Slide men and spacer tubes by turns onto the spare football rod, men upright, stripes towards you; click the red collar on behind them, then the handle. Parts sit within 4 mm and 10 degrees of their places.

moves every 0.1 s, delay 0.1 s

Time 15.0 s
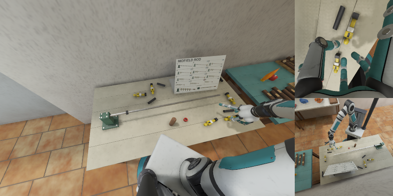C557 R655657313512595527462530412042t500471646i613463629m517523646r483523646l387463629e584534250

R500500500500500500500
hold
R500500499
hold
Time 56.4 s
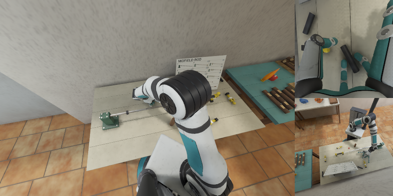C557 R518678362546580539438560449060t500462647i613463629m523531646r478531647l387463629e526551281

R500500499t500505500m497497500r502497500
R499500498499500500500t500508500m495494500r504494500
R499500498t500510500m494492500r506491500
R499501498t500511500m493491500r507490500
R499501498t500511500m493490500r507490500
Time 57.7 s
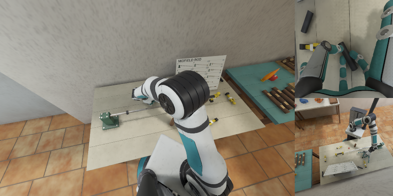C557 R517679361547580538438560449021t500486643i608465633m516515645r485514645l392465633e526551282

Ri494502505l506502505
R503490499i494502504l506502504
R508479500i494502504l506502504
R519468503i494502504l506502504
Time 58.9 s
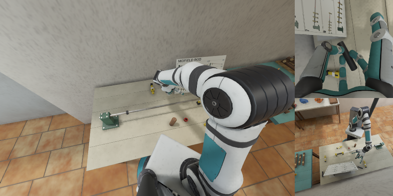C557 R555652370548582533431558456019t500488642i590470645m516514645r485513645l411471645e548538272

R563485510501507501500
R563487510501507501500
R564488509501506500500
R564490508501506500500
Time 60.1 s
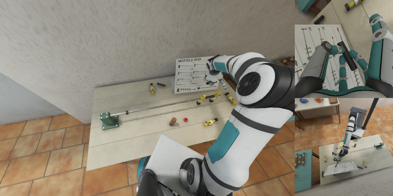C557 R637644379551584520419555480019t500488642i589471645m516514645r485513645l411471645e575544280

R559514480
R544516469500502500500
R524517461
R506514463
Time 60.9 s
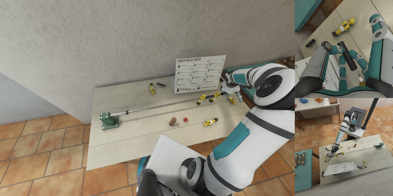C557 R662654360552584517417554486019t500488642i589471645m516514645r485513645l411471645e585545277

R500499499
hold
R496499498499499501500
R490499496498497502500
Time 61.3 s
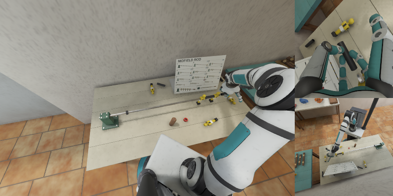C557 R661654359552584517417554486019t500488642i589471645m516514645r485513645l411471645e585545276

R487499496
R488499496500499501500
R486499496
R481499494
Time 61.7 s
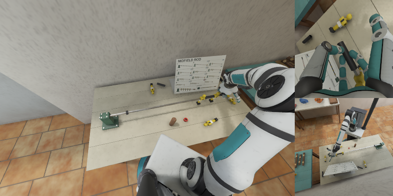C557 R656654358550585517417553483019t500488642i589471645m516514645r485513645l411471645e583543275

R474499493
R470499493
R468499492
R468499492
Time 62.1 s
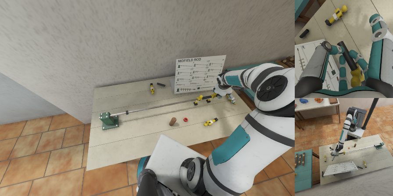C557 R645654356550585517417553483019t500488642i589471645m516514645r486513645l411471645e578540272

R471499493
R476499494
R485499495
R494500497
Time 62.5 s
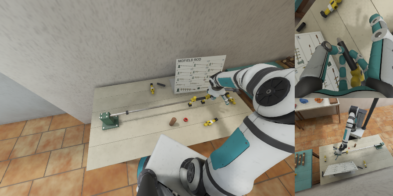C557 R633654353550585517417553483019t500488642i589471645m516514645r486512645l411471645e573537269

hold
R501499499
Rm494497498r505498498
Rm497499499r503499499
Rm500501500r500501500
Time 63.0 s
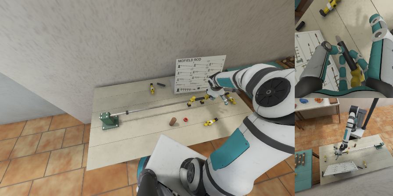C557 R633654353550585517417552483019t500488642i589471645m516514645r485512645l411471645e573537268

Rt500499500r500501500
Rm500501500
Rt500498500m500501500r500501500
Rt500496501i502499499m501502500r499503500l498500499
Rt500491501i506498497m503507500r497507500l494498497
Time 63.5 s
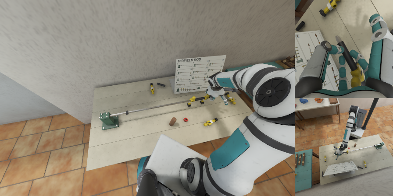C557 R633654353550585517417552483021t500487642i589471645m517515645r484513645l411471645e573537268

Rt500485503i512496493m504513501r495513501l486496492
Rt500485503i513496492m504513501l484495490
Rt500488503i513496492m502508501r498508501
Ri510496493m500502501l491497493
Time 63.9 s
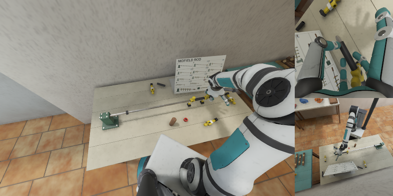C557 R633654353550585517417552483047t500471645i601468638m521526646r480525646l398467637e573537268

Rt500496501i509497493l493498495
R500490498501500499500t500498501i506498495m499500500r500501501l495498496
R499478498503499499500m499500500l496499497
R491466497506495496500i502499498l498499498
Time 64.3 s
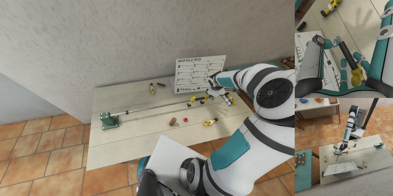C557 R632652353551584518417553483052t500466646i611464631m521527647r480527646l389464631e572537267

R481458496507490493500m499500500
R469460496505482490500t500504500m497497500r503497500
R460469497503474488500t500504499m498497499r503497499
R454480499502470487500t500501500m500499500r501499500
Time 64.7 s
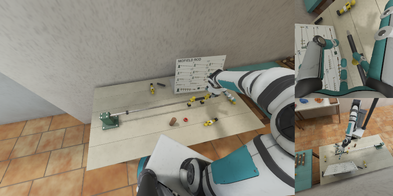C557 R623635353555576535428564472049t500468647i611464631m519526647r481526647l388463629e565531253

R450488500501469488500t500502500m499498500r501498500
R446495502500468490500t500508498i501500499m496494498r504494498l502501501
R444500504499468492500t500500501i502500498m500501500r500499500l500500501
R443506506498467494500t500501500m499499500r501499500l499500500
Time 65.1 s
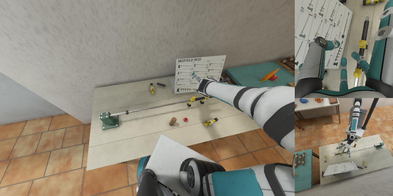C557 R600631355545567559460574446039t500473646i610464632m517523646r484522646l389464630e560528238

R442510509497467495500t500497501i504499497r499502501
R442514511496467497500m500500501
R443516512494467498500i503499497
R445518513493468499500i501499499l499500499
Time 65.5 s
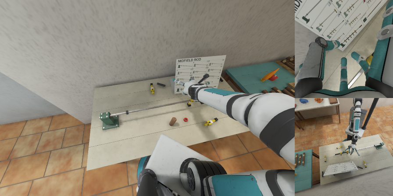C557 R575636359518568571495573431042t500471647i612464630m517524646r483523647l388464630e559528236

R447519515491469499500
R449521517490469499500l498499498
R452522518488469499500
R454523519486469498500
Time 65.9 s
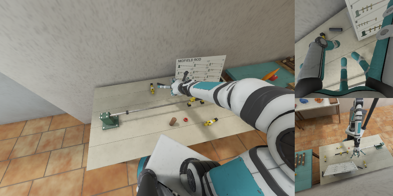C557 R551645365489577563530562428042t500471647i613463629m517524647r483524647l388464630e559529247

R456523520486469497500l499500499
R460524519486470495500
R465524518486472493500
R469524516487475493500
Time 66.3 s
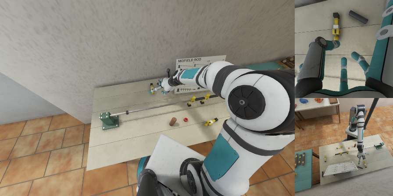C557 R532656372473589536565544438042t500471647i613463629m517524647r483524647l388464630e556535267

R471524515489479493500l498499498
R475522511493486495500
R481520506496493498500
R489513502499497500500l499500499
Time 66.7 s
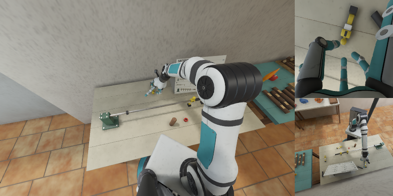C557 R521667377475596515583529452042t500471647i613463629m517524647r483524647l387463629e551546285

R496505500500499500500
hold
hold
hold
hold
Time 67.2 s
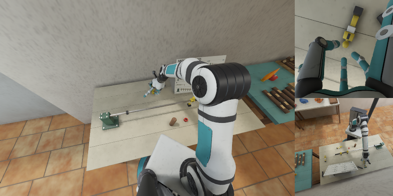C557 R519669378475596514584529453042t500471647i613463629m517524647r483524647l387464629e549549288

hold
R501498499
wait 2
R501501499
R500511500
R499522501
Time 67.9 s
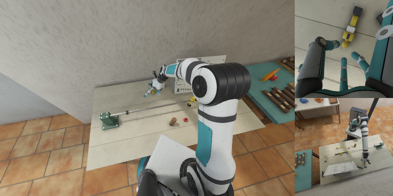C557 R519670378475596514584529453042t500471647i613463629m517524647r483524647l387464629e549549288

R498525501
R498522500
R499512499
hold
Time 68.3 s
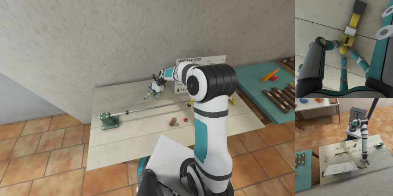C557 R518679379475596514584529453042t500471647i613463629m517524647r483524647l387464629e548553293

hold
R501499499t500502500m499498500r501499500
R501500500t500505500m497496500r503496500
Rm497496500
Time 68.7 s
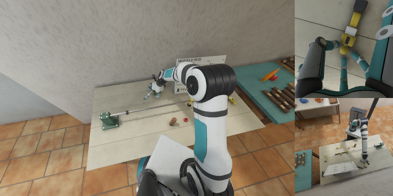C557 R518680379475596514584529453042t500471647i613463629m517523647r483524647l387464629e548554294

R501500499501499500500t500506500m496495500r503495500
Rt500507500m495493500r504494500
Rt500509500m494492500r506492500
Rt500505500m496495500r503496500
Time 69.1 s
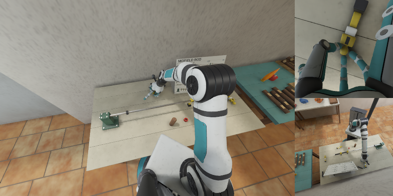C557 R519681379475596514584529454026t500479647i613463629m512517647r487518647l387464629e548554294

Rt500505500m496495500r503495500
Rt500506497m496494496r503496497l501500501
Rt500517490i497501503m490486490r509488492l504501504
Rt500525482i494502505m486479483r513482485l506502505
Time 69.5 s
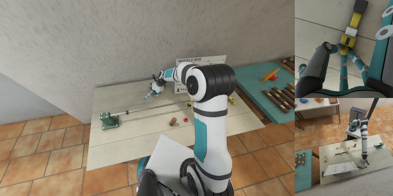C557 R519680379475596515584529454018t500482647i613463629m510515648r490513647l387463629e548554294

R501498498t500522485i493503506m488482486r511485488l506502506
R503487497t500517489i494502505m490484489r509489492l506502505
R507474495t500518488i494502505m490483488r509488491l506502505
R517461492t500519488i494502505m489482488r510488491l506502505
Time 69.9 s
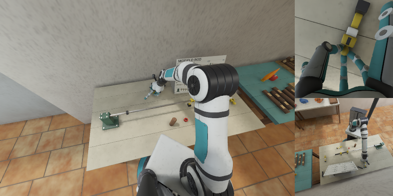C557 R519677379475596515584529454016t500484646i606466635m509514647r491512645l394466635e548553292

R527454488i494502504l506502504
R535451485t500521487i496501503m489481487r510487490
R540452483499501500500t500523485m487479485r512485489
R545455482499503500500t500526482i497501502m486477483r513483487l504501503
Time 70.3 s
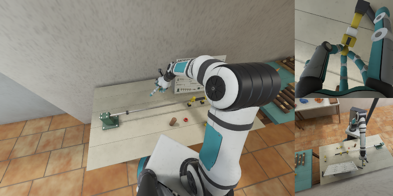C557 R531659374474596515584530454016t500484646i600467640m510514647r491512645l401468640e554543281

R548459481500506501500t500527481i499500500m485476482r514482486l506502503
R550462481502514502500l505501503
R551465481503522503500i499500500m485476481l501500500
R550470482504528505500i496502502l502500501
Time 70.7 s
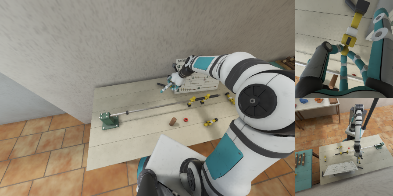C557 R551642367475595521575533443015t500484646i598468641m510514647r491512645l406469643e560535266

R548475483504532507500i495502503r514483486l502501501
R548479484504533509500i495502503
R548481484505532510500i495502502l502501501
R549484485506531511500
